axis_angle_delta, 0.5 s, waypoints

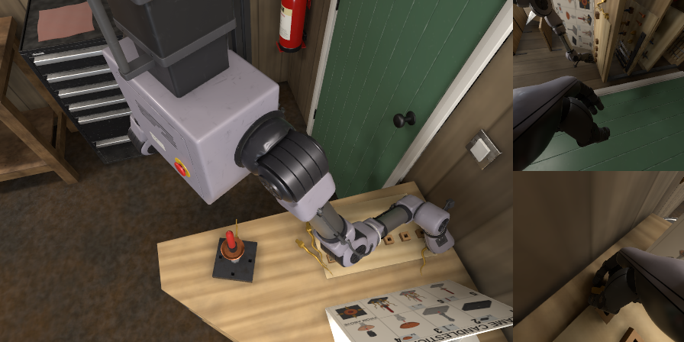R 499 -517 24, 42 29 -86, -4 -94 -33, 9, tips 15 30 124, 22 63 125, 5 44 74, -11 40 66, -27 38 59. L 416 173 170, 83 -14 -54, 16 99 -1, 33, tips 15 -23 124, 23 -70 125, 5 -70 125, -11 -40 66, -27 -38 59. Base. Camera -207 -407 1100, 34 39 -85, 73 -68 -1

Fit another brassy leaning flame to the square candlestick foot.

right position: -0.1 0.0 -0.2; gripper: 0.1; thumb: 0.0 0.6 0.0; index: 0.0 -0.4 0.0; middle: 0.0 -0.1 0.0; ring: 0.0 0.0 0.0; little: 0.0 0.0 0.0
left position: 0.0 0.0 0.0; gripper: 3.3; thumb: 0.0 0.1 0.0; index: 0.0 0.0 0.0; middle: 0.0 0.0 0.0; ring: 0.0 0.0 0.0; little: 0.0 0.0 0.0
base: 0.0 0.0 0.0
